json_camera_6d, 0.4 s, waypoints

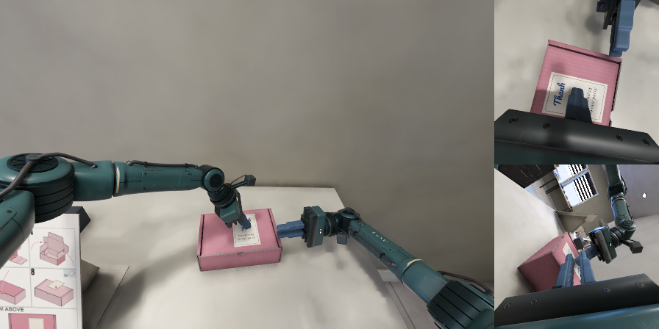R 99 191 573, -98 9 -15, -3 -93 -36, 12. L -2 184 613, 45 72 53, 13 54 -84, 0. Base. Camera 1360, 0 -84 -55
{"right": {"position": [0.099, 0.191, 0.573], "rotation": [0.175, 0.352, -0.920, -0.034, -0.931, -0.363], "gripper": 0.012}, "left": {"position": [-0.002, 0.184, 0.613], "rotation": [0.884, -0.442, -0.151, 0.126, 0.536, -0.835], "gripper": 0.000}, "base": [0.000, 0.000, 0.000]}

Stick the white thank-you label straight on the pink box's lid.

{"right": {"position": [0.100, 0.190, 0.573], "rotation": [0.176, 0.351, -0.919, -0.034, -0.931, -0.362], "gripper": 0.012}, "left": {"position": [-0.002, 0.188, 0.616], "rotation": [0.884, -0.442, -0.152, 0.124, 0.535, -0.835], "gripper": 0.000}, "base": [0.000, 0.000, 0.000]}
